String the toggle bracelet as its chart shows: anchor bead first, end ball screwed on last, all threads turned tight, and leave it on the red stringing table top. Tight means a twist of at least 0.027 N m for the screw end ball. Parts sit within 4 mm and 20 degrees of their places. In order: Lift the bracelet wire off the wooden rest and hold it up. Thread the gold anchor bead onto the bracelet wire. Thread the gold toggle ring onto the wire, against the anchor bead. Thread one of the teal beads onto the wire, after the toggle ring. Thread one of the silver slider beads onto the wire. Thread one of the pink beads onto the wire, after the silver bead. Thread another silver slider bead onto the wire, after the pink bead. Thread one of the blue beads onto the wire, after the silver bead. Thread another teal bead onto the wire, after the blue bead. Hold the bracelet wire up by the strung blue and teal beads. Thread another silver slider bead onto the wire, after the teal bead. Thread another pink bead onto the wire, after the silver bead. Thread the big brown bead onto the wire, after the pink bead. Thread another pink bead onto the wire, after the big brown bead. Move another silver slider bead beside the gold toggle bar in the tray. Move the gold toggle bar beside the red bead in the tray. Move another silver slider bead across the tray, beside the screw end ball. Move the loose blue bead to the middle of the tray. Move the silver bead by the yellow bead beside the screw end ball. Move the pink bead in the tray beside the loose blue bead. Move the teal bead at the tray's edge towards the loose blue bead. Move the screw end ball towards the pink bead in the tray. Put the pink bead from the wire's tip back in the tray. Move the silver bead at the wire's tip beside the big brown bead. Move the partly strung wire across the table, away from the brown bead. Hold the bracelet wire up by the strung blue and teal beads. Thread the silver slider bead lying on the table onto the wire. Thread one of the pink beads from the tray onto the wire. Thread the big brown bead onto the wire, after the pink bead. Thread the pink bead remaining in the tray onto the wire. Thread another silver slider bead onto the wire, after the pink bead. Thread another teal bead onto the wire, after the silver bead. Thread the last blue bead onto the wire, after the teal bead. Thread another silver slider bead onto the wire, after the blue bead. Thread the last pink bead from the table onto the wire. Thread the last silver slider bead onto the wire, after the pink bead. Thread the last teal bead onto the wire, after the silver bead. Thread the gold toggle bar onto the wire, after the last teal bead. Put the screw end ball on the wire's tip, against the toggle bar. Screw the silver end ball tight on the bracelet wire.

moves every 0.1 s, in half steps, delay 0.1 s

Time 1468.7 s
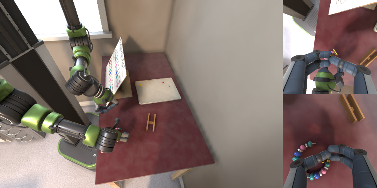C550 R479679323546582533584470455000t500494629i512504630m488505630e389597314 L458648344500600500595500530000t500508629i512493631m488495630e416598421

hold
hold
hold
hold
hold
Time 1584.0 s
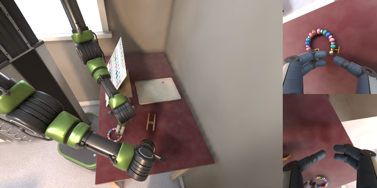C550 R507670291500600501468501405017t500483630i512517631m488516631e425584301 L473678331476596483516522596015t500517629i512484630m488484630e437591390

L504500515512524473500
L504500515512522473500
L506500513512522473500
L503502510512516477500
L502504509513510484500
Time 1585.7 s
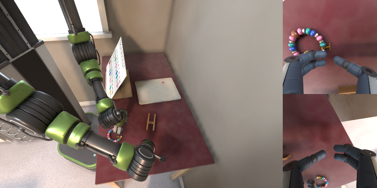C550 R507670291500600501468501405017t500483630i512517631m488516631e425584301 L476680335500600500539500592015t500517629i512484630m488484630e432592390

L498502501
L500504503
L499504506
L502502509
L503502513
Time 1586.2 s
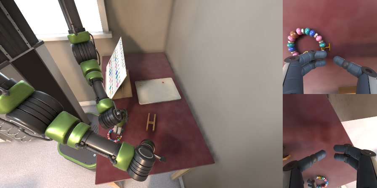C550 R507670291500600501468501405017t500483630i512517631m488516631e425584301 L476680335500600500539500592015t500517629i512484630m488484630e432592390

L504502515i500500501
L504502515
L504500515
L504500515
L503500516i500500501
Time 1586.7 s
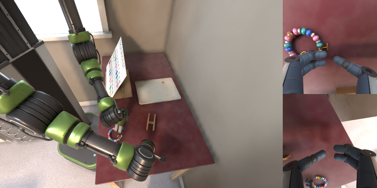C550 R507670291500600501468501405017t500483630i512517631m488516631e425584301 L477681338500600500539500592015t500517629i512484630m488484630e432592391

L504500515
L503500513
L502500512
L502500509i500500499
hold
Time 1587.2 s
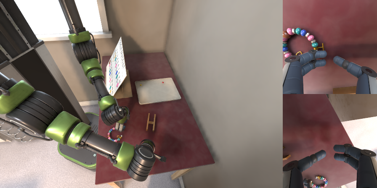C550 R507670291500600501468501405017t500483630i512517631m488516631e425584301 L477681340500600500539500592015t500517629i512484631m488484630e431593393

L500500503
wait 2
L497494500
L497490497
L494486492
L492486486499498498500
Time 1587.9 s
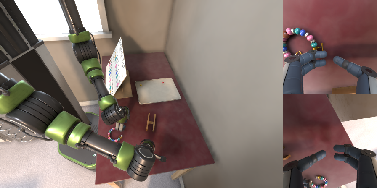C550 R507670291500600501468501405017t500483630i512517631m488516631e425584301 L477681340500600500539500592015t500517629i512485630m488484630e431593394

L489490480
L490496478
L492502483500500500500
L495504491
L497506497
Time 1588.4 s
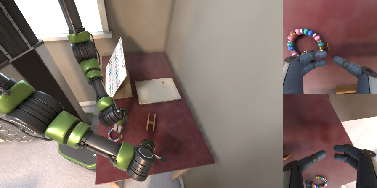C550 R507670291500600501468501405017t500483630i512517631m488516631e425584301 L476679337500600500538500592015t500517629i512485630m488484630e431592392

L497506500
hold
hold
hold
Li500500501
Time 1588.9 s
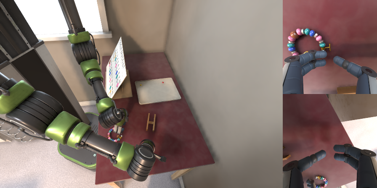C550 R507670291500600501468501405017t500483630i512517631m488516631e425584301 L476680336500600500538500592015t500517629i512485630m488484630e431592391

hold
Li500499501
Li500499501
hold
hold
